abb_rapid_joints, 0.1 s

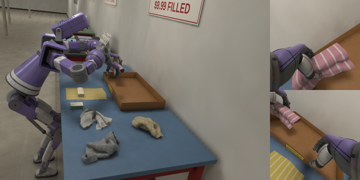R joints 108 72 -57 128 73 -81 50, 480 -232 171, -2 7 -100, 99 10 -1, 39, tips 15 20 124, 21 74 126, 4 74 125, -13 74 122. L joints 117 37 -77 112 40 -80 71, 607 65 161, 27 -5 -96, -96 5 -28, 49, tips 16 -14 124, 21 -79 125, 4 -78 125, -13 -78 122. Torso joints 326. Base. Camera 29 -1693 694, 38 85 -37, 92 -36 12
T_ROB_R: MoveAbsJ [108.4,71.9,-57.3,128.0,72.8,-80.5,49.6], vmax, fine, tool0;
T_ROB_R: g_MoveTo 38.9;
T_ROB_R: Set_thumb [14.7,19.9,124.5];
T_ROB_R: Set_index [20.9,73.6,125.6];
T_ROB_R: Set_middle [3.8,74.0,125.4];
T_ROB_R: Set_ring [-12.8,74.4,121.5];
T_ROB_L: MoveAbsJ [117.2,37.3,-77.3,112.0,39.7,-79.9,71.4], vmax, fine, tool0;
T_ROB_L: g_MoveTo 49.2;
T_ROB_L: Set_thumb [15.8,-14.5,124.2];
T_ROB_L: Set_index [21.3,-79.1,125.0];
T_ROB_L: Set_middle [3.7,-78.4,125.1];
T_ROB_L: Set_ring [-12.5,-77.8,121.7];
Set_torso [326.3];
Set_base [0.0,0.0,0.0];

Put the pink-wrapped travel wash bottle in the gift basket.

T_ROB_R: g_MoveTo 39.0;
T_ROB_R: Set_thumb [14.8,19.7,124.5];
T_ROB_R: Set_index [20.9,73.7,125.6];
T_ROB_R: Set_middle [3.9,73.7,125.4];
T_ROB_R: Set_ring [-12.8,74.1,121.5];
T_ROB_L: MoveAbsJ [116.6,34.7,-77.5,106.4,37.2,-76.9,69.8], vmax, fine, tool0;
T_ROB_L: g_MoveTo 34.4;
T_ROB_L: Set_thumb [16.6,-32.9,120.9];
T_ROB_L: Set_index [21.1,-69.4,123.9];
T_ROB_L: Set_middle [3.9,-73.9,124.0];
T_ROB_L: Set_ring [-12.4,-75.5,121.5];
Set_base [-0.1,0.0,0.0];
